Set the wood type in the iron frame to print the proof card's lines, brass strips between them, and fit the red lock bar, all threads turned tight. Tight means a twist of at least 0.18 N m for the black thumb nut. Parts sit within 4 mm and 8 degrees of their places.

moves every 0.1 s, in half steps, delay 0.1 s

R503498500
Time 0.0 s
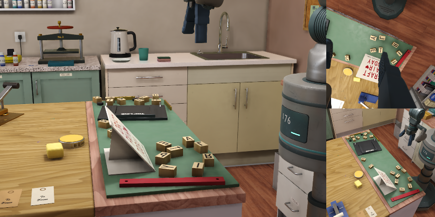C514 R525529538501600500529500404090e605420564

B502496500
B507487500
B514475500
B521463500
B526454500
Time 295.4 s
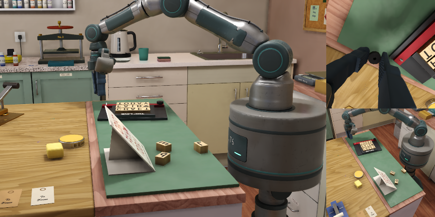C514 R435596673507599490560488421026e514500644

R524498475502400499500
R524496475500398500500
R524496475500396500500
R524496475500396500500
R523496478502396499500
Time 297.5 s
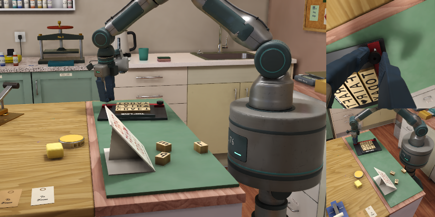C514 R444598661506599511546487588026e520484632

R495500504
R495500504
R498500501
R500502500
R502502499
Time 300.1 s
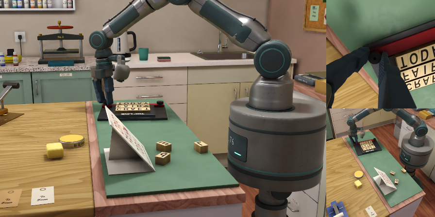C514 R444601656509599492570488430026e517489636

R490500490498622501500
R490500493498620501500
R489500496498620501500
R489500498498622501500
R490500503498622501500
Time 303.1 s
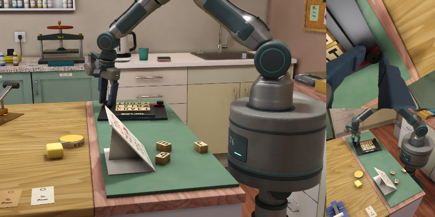C514 R437601661485599508412483545034e522482633

R500498483501390504500
R501498482500390503500
R505498484500390503500
R507498482498388504500
R512496483498386504500
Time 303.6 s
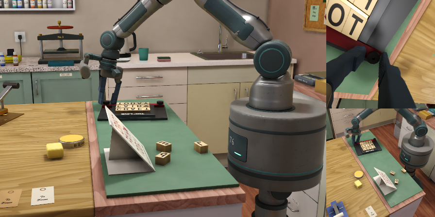C514 R438602656483598490416481449034e522483636

R515496486498382501500
R519498488500380500500
R520498493500380500500
R522496496500380500500
R522498499502380499500
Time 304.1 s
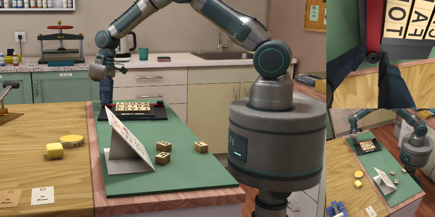C514 R442601654501598479507479402034e518489639

R521498504502380499500
R519498508502380499500
R517496512502382499500
R512498513502382499500
R509496516502380499500
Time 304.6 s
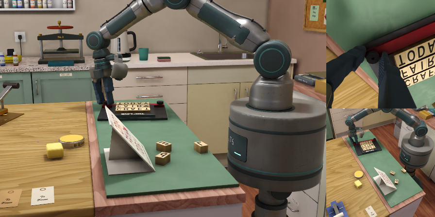C514 R446601657519598492591480463034e514493636

R506496518502380499500
R500496517502380499500
R496498515502382499500
R494498515502384499500
R490498510500388500500
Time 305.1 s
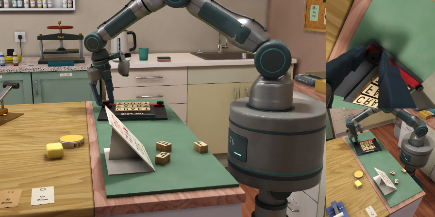C514 R445602662516598514574479564034e515491632

R491498504501406502488
R494498499501440502500
R497498500501470502500
R500496500500488500500
R500496500500498500492
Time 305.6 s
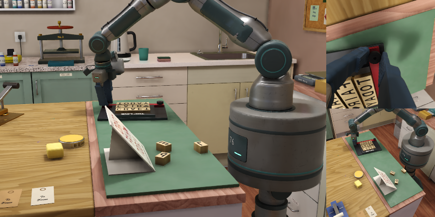C514 R443602662507598520533479592026e517487630

hold
hold
R502496499501502502504
hold
hold
R503496500500510500500
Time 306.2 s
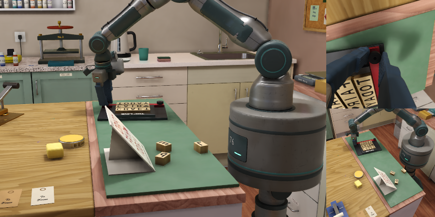C514 R443602662507598520534479592026e517487630

R504496499500522500500
R508496497500552500500
R512498493501584502500
R513498490501606502500
R512498486500616500500
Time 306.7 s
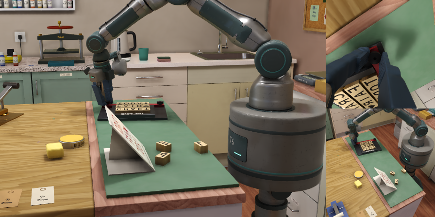C514 R444602661514598514571480567026e515491632

R511498484499620498500
R507498482500620500500
R502498483500620500500
R500498483498620501500
R496498485498620501500
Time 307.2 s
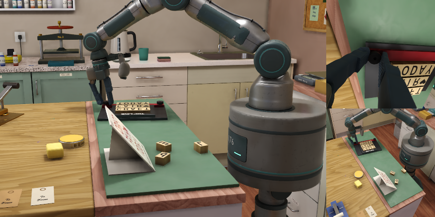C514 R445602658519598494592480467025e514494637

R495498486498620501500
R492498489497620500500
R491498492497620500500
R489498496500620500500
R489498498500620500500
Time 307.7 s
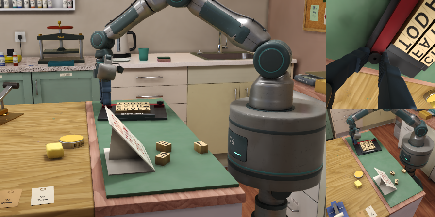C514 R442602655502598480511480403025e518489639

R488498501498620501500
R491498504498620501500
R490498507498620501500
R494498509498618501500
R497496510498612501500
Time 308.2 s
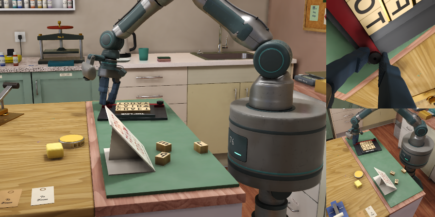C514 R438602657483598490418480447025e523483636

R498498511497608502500
R503498510500604503500
R504498509500600503500
R507498510500600503500
R509498508500602503500
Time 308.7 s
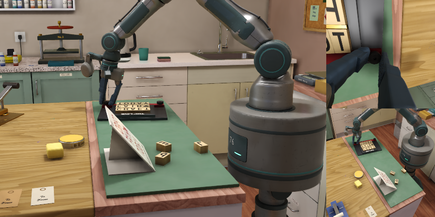C514 R438602660482598508410480538025e523481632

R510498507500604503500
R512498506500602503500
R514498505500594503500
R510498503501566502500
R506498501500536500510
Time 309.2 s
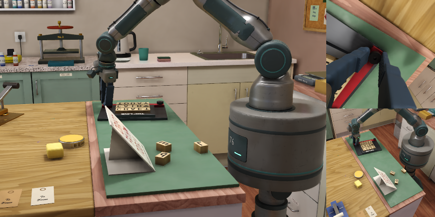C514 R440602663494598520473479594025e520484630

R504498499500516500508
hold
hold
R502496499501496502500
R501496502501490502500
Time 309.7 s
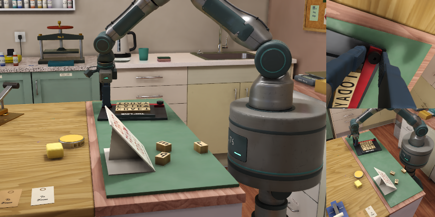C514 R441602663497598521484479596033e519484630

R500494503500478500500
R494494499500448500500
R489496496500418500500
R490496490500402500500
R492498489500398500500
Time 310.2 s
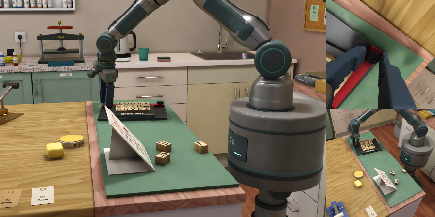C514 R438602662488598517442479579034e522482631

R496498488501396502500
R496498485501396502500
R498498484502394499500
R500498483502394499500
R505500484500394500500
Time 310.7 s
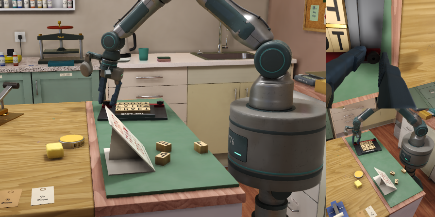C514 R437601659480598500402480498033e523482635

R510498483498388501500
R512498483498382501500
R515498486500380500500
R516498488500380500500
R518498491500380500500
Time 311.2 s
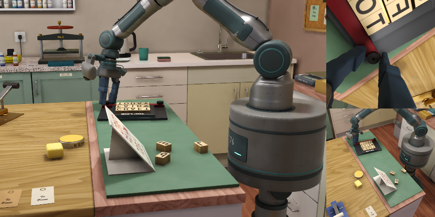C514 R439602655491598482453480414033e520487638

R521498494500378500500
R522496499500380500500
R521496504500380500500
R520498510502380499500
R518498511502380499500
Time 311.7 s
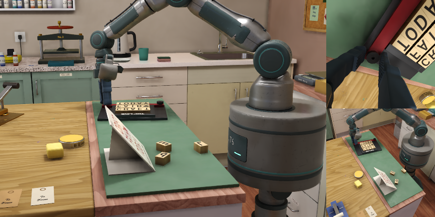C514 R444602655512598483557479420033e515493638

R514498512502380499500
R508498514500382500500
R505498516502382499500
R502496519502380499500
R498494517503380500500
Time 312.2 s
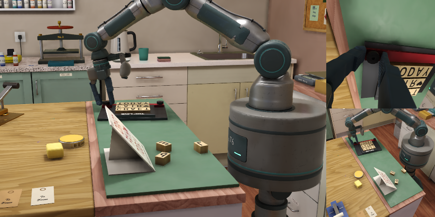C514 R446602659521598503597479515033e514493633

R494496515501382502500
R492498509502390499500
R489500506502406499488
R493500500500438500500
R499498498501466502500
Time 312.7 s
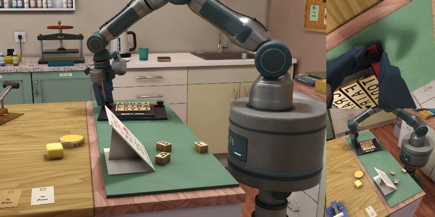C514 R443602663509598519542479588033e516488630

R502498499
hold
hold
R503498498500500500492
hold
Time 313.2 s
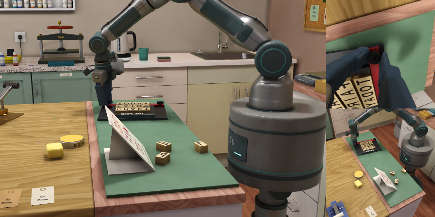C514 R443602663507598520534479592026e517487630

hold
R504498499500510500500
R506498498500524500500
R509498496500552500500
R512498493498582501500
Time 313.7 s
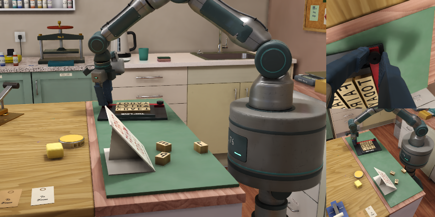C514 R443602662509598519545479587026e516489630

R513498488498604501500
R512498486500616500500
R510498483500620500500
R507498482498620501500
R502498483498618501500
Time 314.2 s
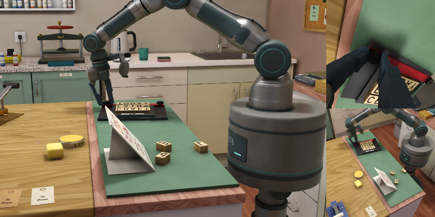C514 R445602659521598503597479509026e513494634

R500498483498618501500
R496498485500620500500
R494498485498620501500
R492498489498620501500
R488498491498620501500
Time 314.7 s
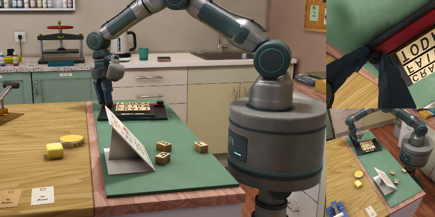C514 R443602656511598483552480417026e516492639

R488498494497620500504
R489498498497620500500
R488498501498620501500
R489498506498620501500
R490498507498620501500
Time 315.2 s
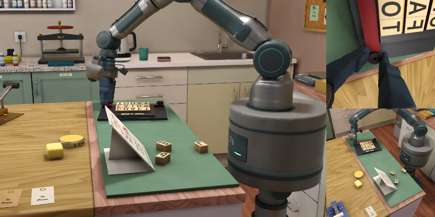C514 R439602656489598483449480416026e521485638

R493498510500618500500
R496498511498614501500
R498498511500608503500
R501498512500604503500
R504498512500600503500
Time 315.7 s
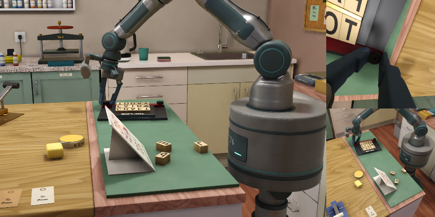C514 R438602659480598501402480503025e523481634

R506498511500600503500
R510498510500602503500
R512498509500602503500
R513498508501602502500
R514498505500594500500
